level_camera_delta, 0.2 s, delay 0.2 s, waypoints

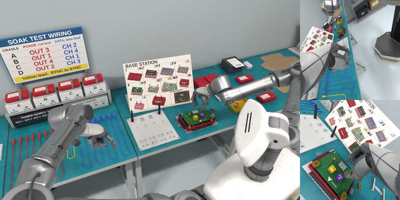R 265 899 1008, 2 100 -1, -62 2 78, 32, tips 15 27 134, 26 75 135, 6 75 135, -11 44 70. L -224 766 598, -12 99 -8, -80 -14 -59, 0, tips 27 -85 102, 31 -119 131, 6 -44 70, -11 -41 63. Base. Camera 998, -1 65 76, 100 1 0

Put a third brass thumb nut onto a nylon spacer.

R546505570500412502499t500501500i500500500m500500500r500500500 L500500500500500499500t500500500i500500500m501500499r500501501 B500500500
